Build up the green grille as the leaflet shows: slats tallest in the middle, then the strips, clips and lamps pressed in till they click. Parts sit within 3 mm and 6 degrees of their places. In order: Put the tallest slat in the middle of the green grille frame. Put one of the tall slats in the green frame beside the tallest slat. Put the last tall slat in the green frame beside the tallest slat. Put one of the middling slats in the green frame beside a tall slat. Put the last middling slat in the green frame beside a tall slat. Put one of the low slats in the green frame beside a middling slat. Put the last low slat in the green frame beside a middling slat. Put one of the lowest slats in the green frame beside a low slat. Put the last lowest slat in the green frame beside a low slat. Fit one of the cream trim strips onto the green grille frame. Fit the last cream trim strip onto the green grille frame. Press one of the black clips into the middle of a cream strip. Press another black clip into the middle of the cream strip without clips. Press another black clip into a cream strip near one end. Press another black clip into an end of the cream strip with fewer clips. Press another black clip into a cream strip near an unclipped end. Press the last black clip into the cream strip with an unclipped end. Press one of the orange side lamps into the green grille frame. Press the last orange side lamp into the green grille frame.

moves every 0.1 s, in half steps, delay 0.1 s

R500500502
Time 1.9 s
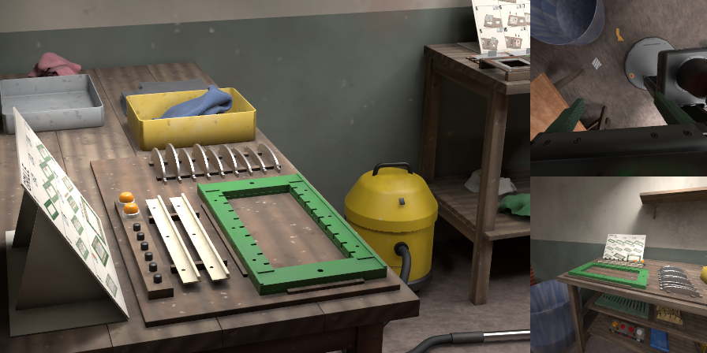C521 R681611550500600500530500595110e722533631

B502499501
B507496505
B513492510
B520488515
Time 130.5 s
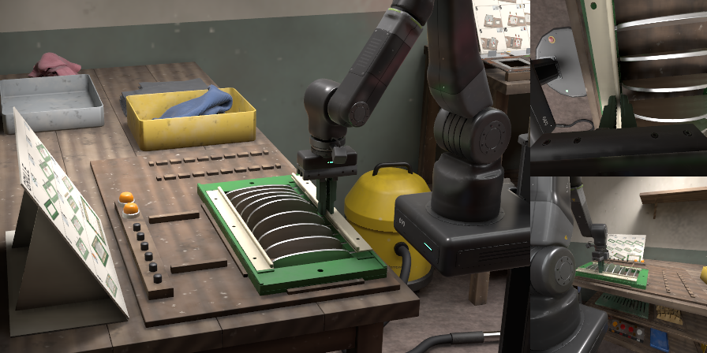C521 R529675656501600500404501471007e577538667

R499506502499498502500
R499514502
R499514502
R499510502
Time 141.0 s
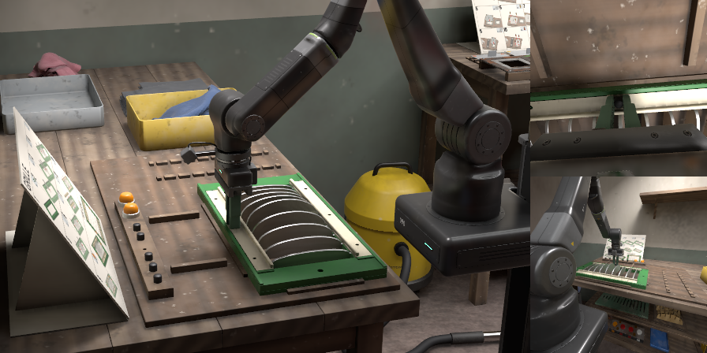C521 R483679648499600500470500595013e547554659

R504492502
hold
hold
R502490501500500500514
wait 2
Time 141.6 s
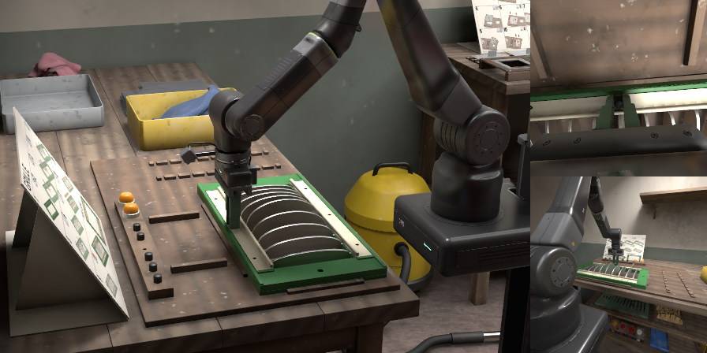C521 R483679648500600500470500596013e548554659

hold
hold
hold
R501496503
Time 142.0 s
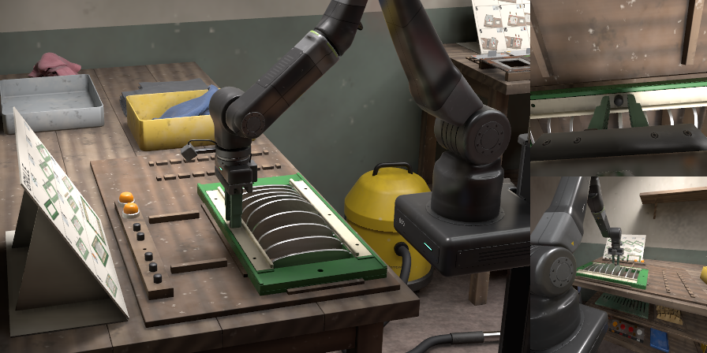C521 R483677648500600500470500595027e548553659

R503484503
R490476498
R465478490
R438484482
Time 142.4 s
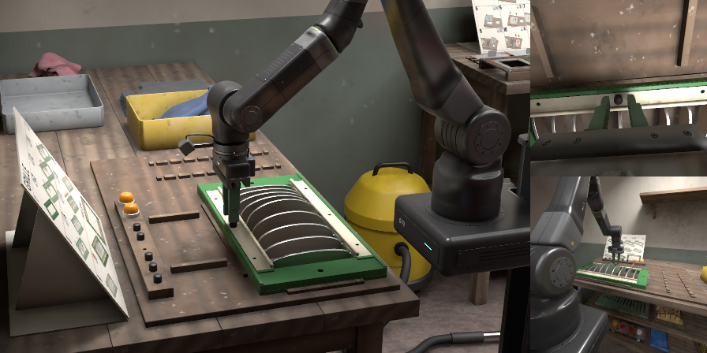C521 R481674648500600500470500596027e549552660

R412490476
R399496472
R397500471
R399500472
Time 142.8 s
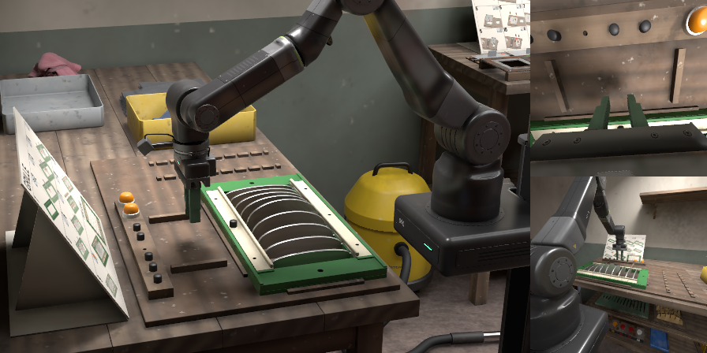C521 R461672642500600500470500596027e539561657

R402502474
R420506479
R447510486
R473508491
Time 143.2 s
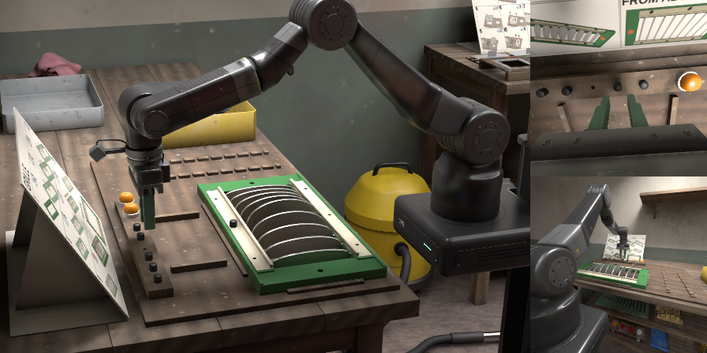C521 R441674636500600500470500596027e526576653

R491502496
hold
hold
R502506501
R502514501
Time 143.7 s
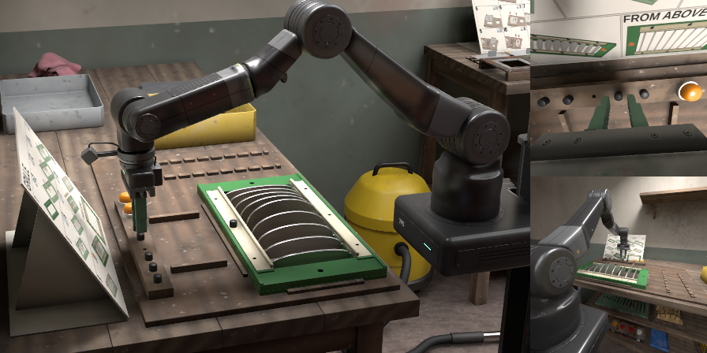C521 R439675636500600500470500596027e523580652

R502520501
R502522501
R502516501
R502506501
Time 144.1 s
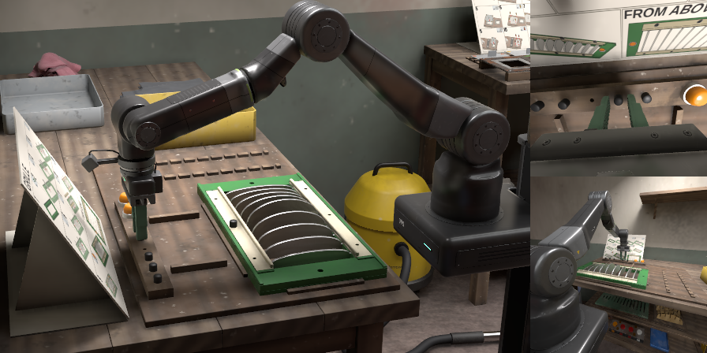C521 R439679636500600500470500596027e522582651

hold
R502500501500500500473
hold
hold
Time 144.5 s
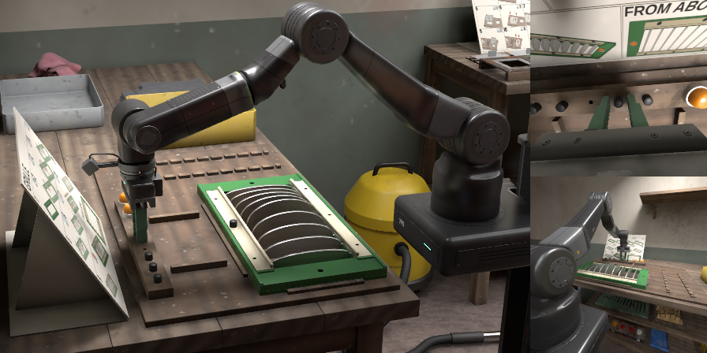C521 R439680636500600500470500596027e522582651

hold
hold
hold
R502496501
R502484501
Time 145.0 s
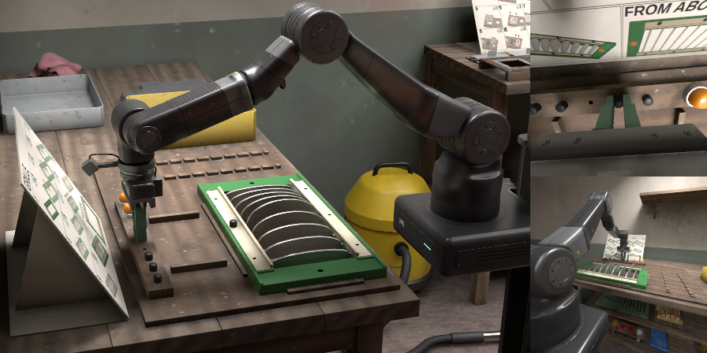C521 R439680636500600500470500596013e522582651

R502470501
R502464501
R504460502
R514456504
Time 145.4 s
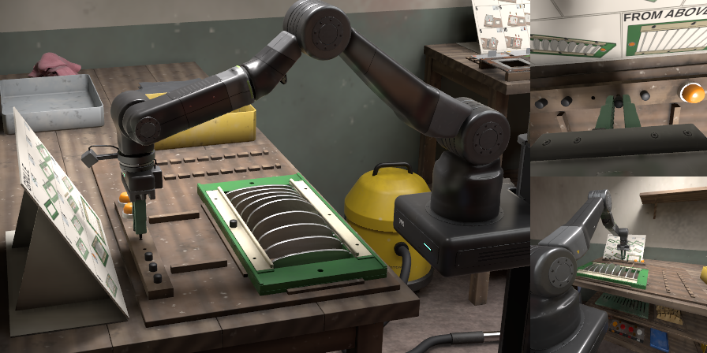C521 R439675636500600500470500596013e523580652

R529454508
R558458518
R585466525
R600476530
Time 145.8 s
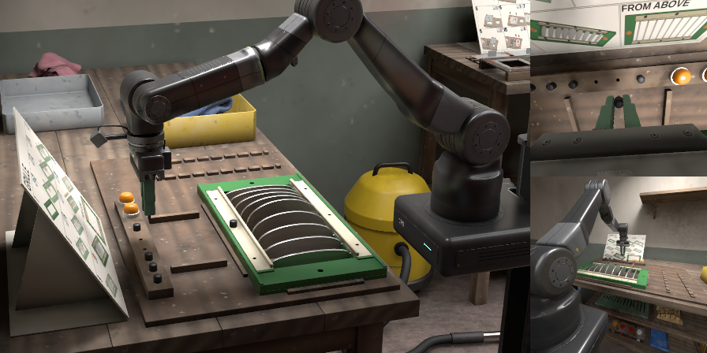C521 R445666638500600500470500595013e530571654

R604486531
R604492531
R604494531
R606494532501500498500
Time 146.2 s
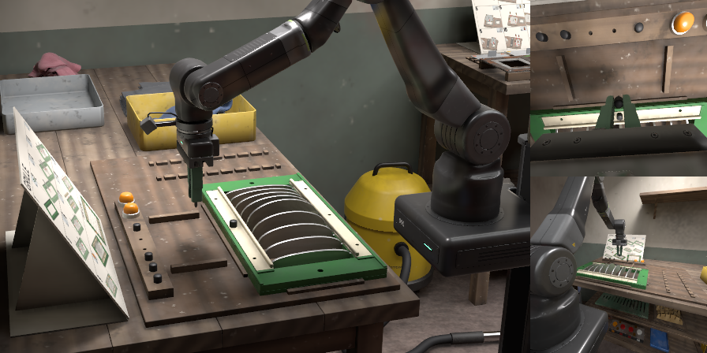C521 R468662644499600500470500596013e546555659

R606494532
R605494529
R605496529
R606496532
